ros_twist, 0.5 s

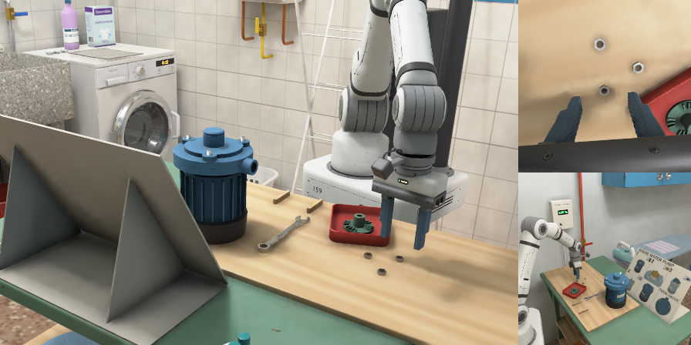R 443 361 61, 0 0 -100, 7 -100 0, 52. Base. Camera 1234 792 493, -67 -66 -35, -71 71 3

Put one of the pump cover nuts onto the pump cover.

twist: {linear: {x: 0.000, y: 0.001, z: -0.060}, angular: {x: 0.00, y: 0.00, z: 0.00}}
gripper: {position: 0.026}
cmd_vel: {linear: {x: 0.000, y: 0.000}, angular: {z: 0.000}}
